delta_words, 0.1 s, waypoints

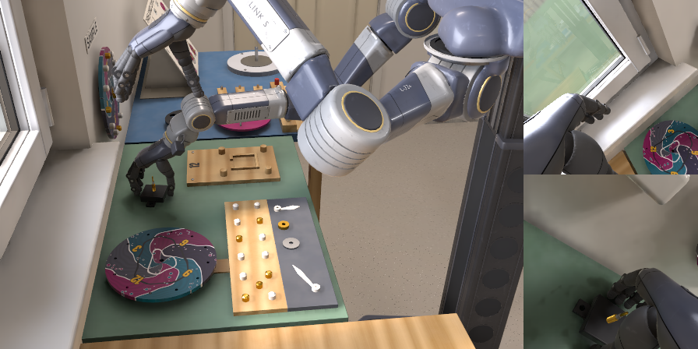R -267 751 1156, -3 100 1, -100 -3 7, 64, tips 15 7 125, 21 86 125, 4 85 125, -12 86 122, -27 87 110. L -164 365 858, 0 100 0, 100 0 -5, 96, tips 15 12 123, 21 -106 124, 4 -106 125, -13 -107 122, -28 -104 102. Base. Camera 760, 0 52 85, 100 1 0

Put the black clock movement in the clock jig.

R right 0 tipaway 0 close 10t500504500i500494500m500494500r500494500l500495500 L right 0 tipaway 0 B500500500
